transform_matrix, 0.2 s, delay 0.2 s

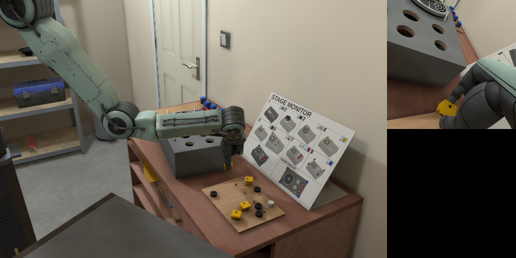R 596 -266 102, 1 0 -100, 71 70 0, 12, tips 19 34 149, 21 76 150, 8 54 76, -13 51 68. Base. Camera -69 -1046 747, 49 75 -45, 83 -56 -2
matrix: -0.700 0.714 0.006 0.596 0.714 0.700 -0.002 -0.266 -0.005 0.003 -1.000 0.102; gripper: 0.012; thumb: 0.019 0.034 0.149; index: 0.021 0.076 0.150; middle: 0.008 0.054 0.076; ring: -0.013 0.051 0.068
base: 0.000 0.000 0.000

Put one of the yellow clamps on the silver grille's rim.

matrix: -0.461 0.887 0.005 0.608 0.887 0.461 0.004 -0.227 0.001 0.006 -1.000 0.139; gripper: 0.000; thumb: 0.021 0.049 0.145; index: 0.023 0.061 0.146; ring: -0.013 0.052 0.067
